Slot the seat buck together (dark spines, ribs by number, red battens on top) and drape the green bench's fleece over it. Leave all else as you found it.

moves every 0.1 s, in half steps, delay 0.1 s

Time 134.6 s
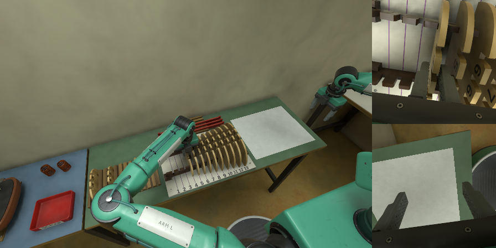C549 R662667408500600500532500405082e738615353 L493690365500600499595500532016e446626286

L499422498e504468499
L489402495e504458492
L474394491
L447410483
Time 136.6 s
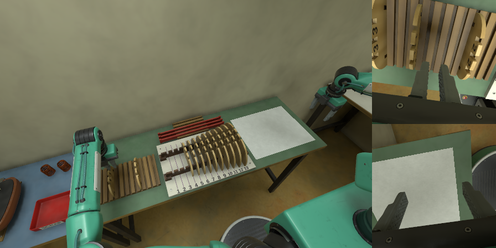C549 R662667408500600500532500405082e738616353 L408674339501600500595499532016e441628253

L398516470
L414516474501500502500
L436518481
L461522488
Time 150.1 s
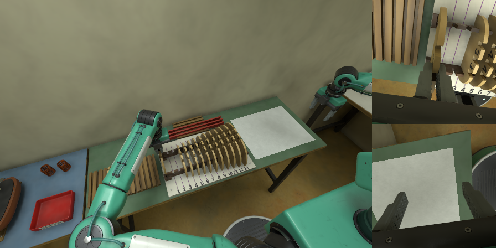C549 R662667408500600500532500405082e738615353 L463669357500600500595500532008e442624266

L568514514
L546520510
L522524504
L509526499
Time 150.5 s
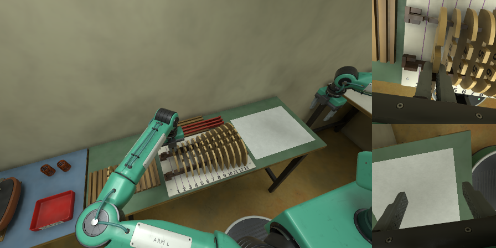C549 R662667408500600500532500405082e738615353 L478673361500600500595500532008e444622274

L501516497
L501504497
hold
hold
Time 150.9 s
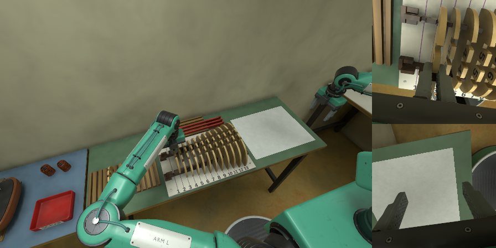C549 R662667408500600500532500405082e738615353 L479677361500600500595500532008e444623275

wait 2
L498498497
hold
L498498497
hold
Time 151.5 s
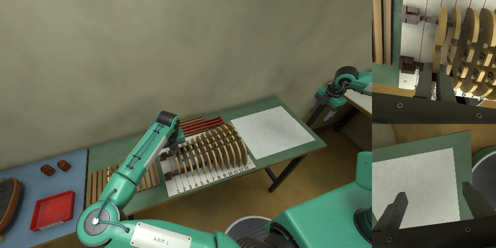C549 R662667408500600500532500405082e738615353 L479677361501600500595500532008e444623274

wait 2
L502508499498498501500
L504520499
L503528501
L502528499
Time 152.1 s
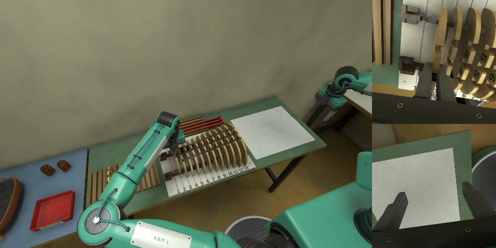C549 R662667408500600500532500405082e738615353 L479679361500600499594500533008e444624275

L501528497
L499530496e501506504
L499532498e501504504
L499530498
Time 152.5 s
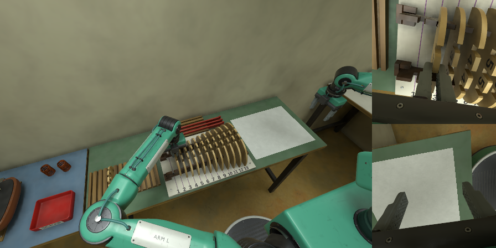C549 R662667408500600500532500405082e738615353 L479684361500600499594500533008e443626275

L501528497
L501522497
L501514497
hold
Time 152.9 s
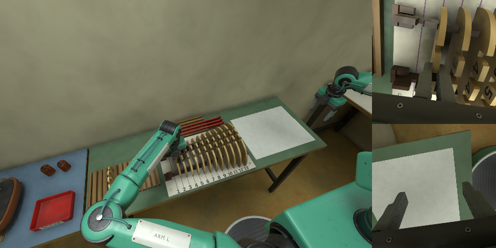C549 R662667408500600500532500405082e738615353 L479691361500600499594500533008e443627276

hold
L502500499500500500508
hold
hold
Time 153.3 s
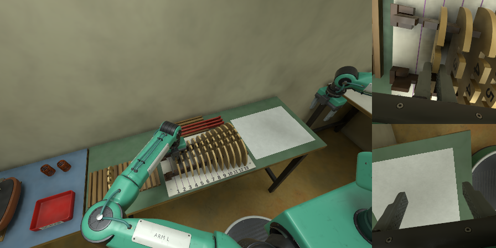C549 R662667408500600500532500405082e738615353 L479692361500600499594500533016e443628276

hold
L499494498
L499484498
L499468498
L501444497
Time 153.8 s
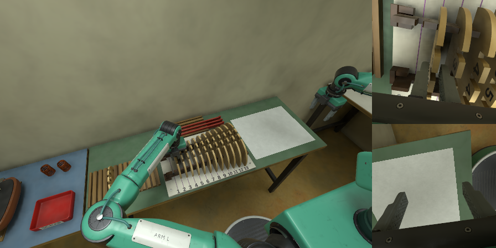C549 R662667408500600500532500405082e738615353 L479691361500600499594500533016e443627276

L498420497
L489404495e504468495
L474402491e502470489
L446422481e499482477
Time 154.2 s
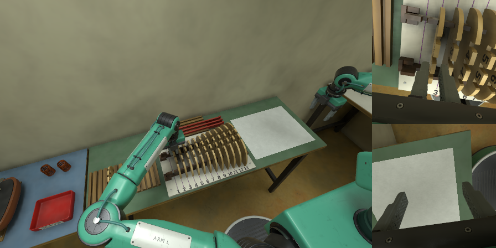C549 R662667408500600500532500405082e738615353 L478676360500600499594500533016e444623274

L420450475e494496463
L402484470e491510455
L397506469e492514457
L397520469
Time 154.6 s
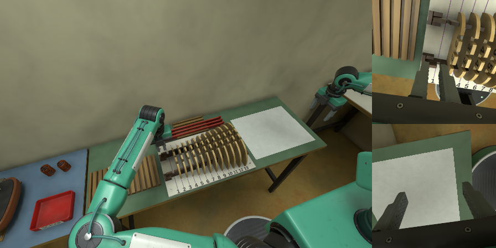C549 R662667408500600500532500405082e738615353 L463665356500600499594500533016e443622267

L399524469
L399524469
L398524470
L399524469
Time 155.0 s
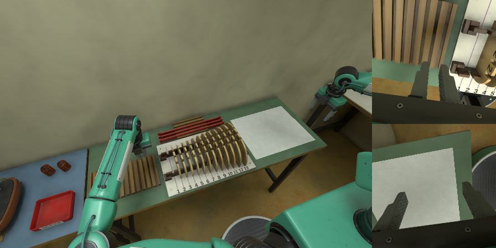C549 R662667408500600500532500405082e738615353 L442670350501600499594500533016e441626258

L399524469e499508484
L399522469500502500500e499506488
L400522471e501502494
L406522472
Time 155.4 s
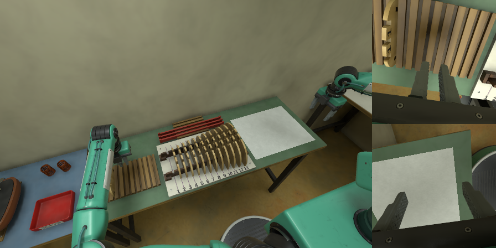C549 R662667408500600500532500405082e738615353 L421675343501600499595499532016e441628254

L415520475
L436520481
L459524486
L481524493
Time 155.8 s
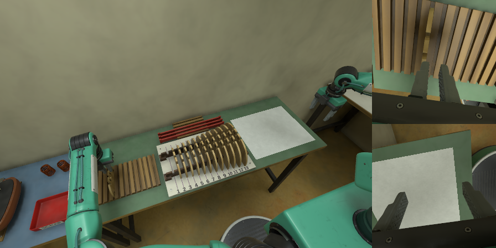C549 R662667408500600500532500405082e738616353 L403680338501600499595499532016e441630254

L493524497
L499516498
hold
hold
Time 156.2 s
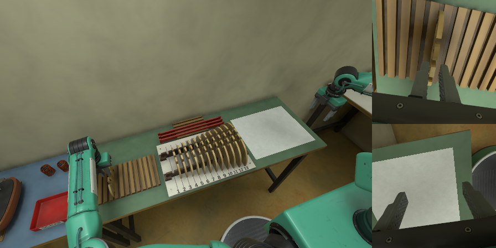C549 R662667408500600500532500405082e738616353 L400685337501600499595500532016e441631254

L503496498
L503498498
L503508498501500502500
L503522498
L503530498503500501500
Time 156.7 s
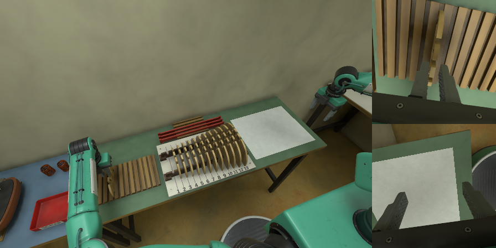C549 R662667408500600500532500405082e738616353 L400686337500600499595500532016e441631254

L502534499
L502530499
L502526499
L502514499
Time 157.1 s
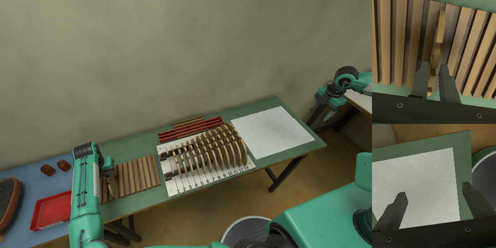C549 R662667408500600500532500405082e738616353 L400692337500600500595500532016e441633253

hold
hold
L502496499500500500491
hold
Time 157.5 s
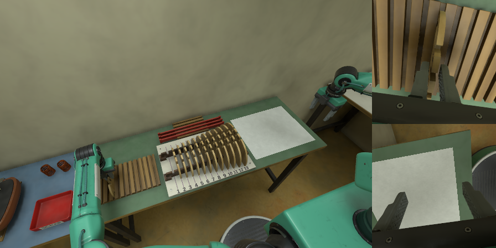C549 R662667408500600500532500405082e738616353 L401695337500600500595500532016e441634253

hold
hold
L502494499
L502484499
L502468499
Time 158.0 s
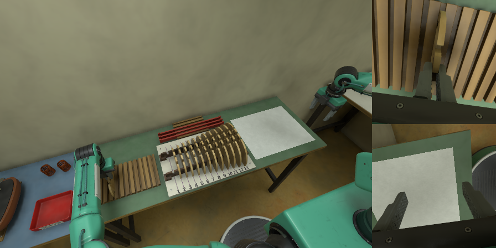C549 R662667408500600500532500405082e738616353 L400695337500600500595500532008e441633253

L503442498
L506418498e500476507
L518402502e502472503
L537402509e502474506
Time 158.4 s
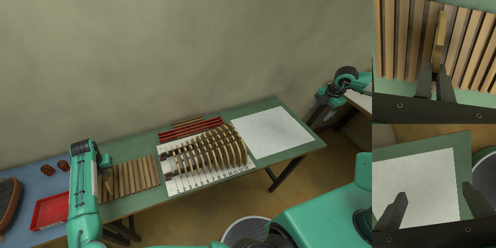C549 R662667408500600500532500405082e738615353 L401685337500600500595500532008e441631253

L565424514
L586448524
L600476526
L606494527
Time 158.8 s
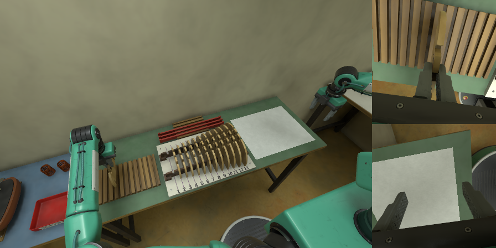C549 R662667408500600500532500405082e738615353 L412669341500600500595500532008e441627253

L606506527e501492519
L606508527
L606508527
L606508527
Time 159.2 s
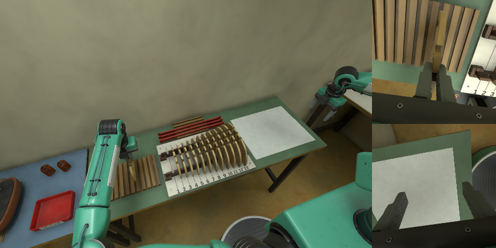C549 R662667408500600500532500405082e738615353 L434669347500600500595500532008e441626255

L607508529
L606508527499500498500e504488545
L600508526e506482549
L592508525
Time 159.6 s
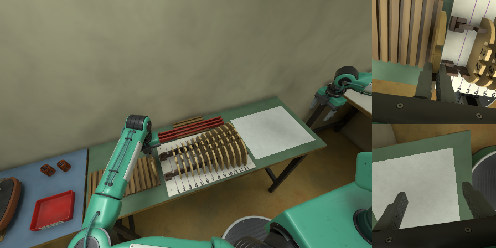C549 R662667408500600500532500405082e738615353 L456671353500600500595500532008e442625262

L572512517
L549516512
L525522505
L510526500
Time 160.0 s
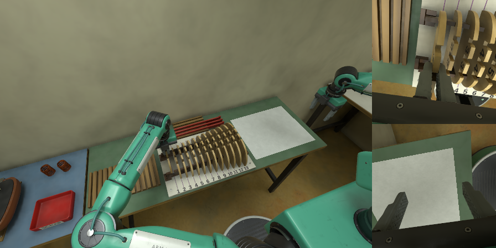C549 R662667408500600500532500405082e738615353 L470673358500600500595500532008e443623269

L501516497
L499504498
hold
hold
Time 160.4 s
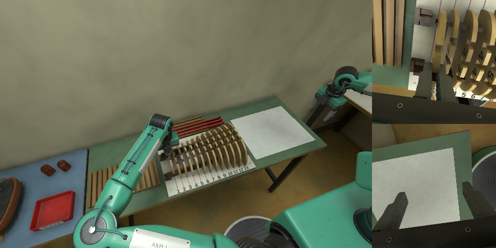C549 R662667408500600500532500405082e738615353 L472678358500600500595500532008e443625270

L499508498
L497520499
L498528497
L499530498500498500500
L501530497
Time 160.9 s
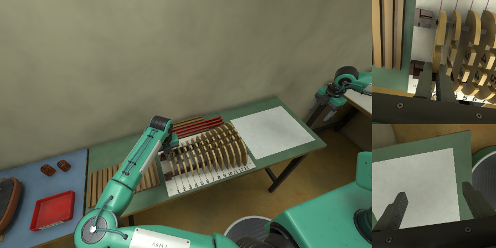C549 R662667408500600500532500405082e738615353 L472680358500600500595500532008e442626270

L501530497
L501530497e501502504
L502530499
L502528499
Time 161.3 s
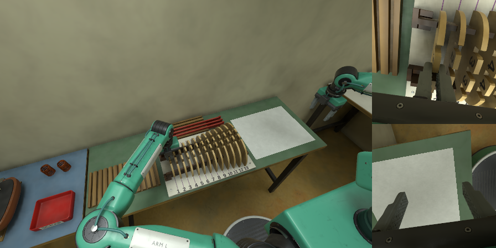C549 R662667408500600500532500405082e738615353 L472688358500600500594500533008e442628270

L501524497
L501514497
hold
hold
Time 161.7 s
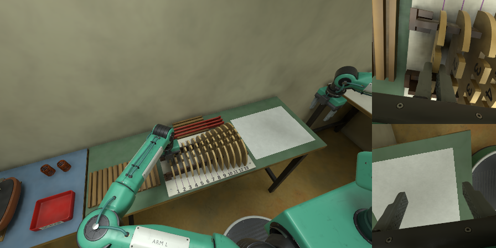C549 R662667408500600500532500405082e738615353 L472693358500600500594500533008e442629271

L502500499500500500507
hold
hold
hold
